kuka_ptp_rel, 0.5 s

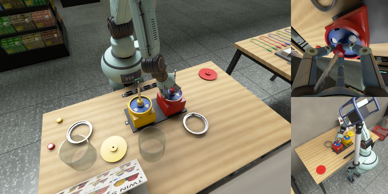R joints -3 24 126 52 38 100, 356 140 158, -6 49 -87, -82 -53 -24, 26, tips 0 -22 145, 20 7 145, -15 14 144. Torso joints 291. Base. Camera 793 -185 718, -61 24 -76, 39 92 -3

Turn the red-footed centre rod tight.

PTP_REL {A1 -0.08, A2 -1.40, A3 3.07, A4 6.20, A5 -3.31, A6 0.38}
GRIP(11.4)
SET_thumb({thumb_x 1.0, thumb_y 4.0, thumb_z -4.0})
SET_index({index_x -3.6, index_y -0.1, index_z -3.4})
SET_middle({middle_x 2.2, middle_y -5.1, middle_z -5.2})
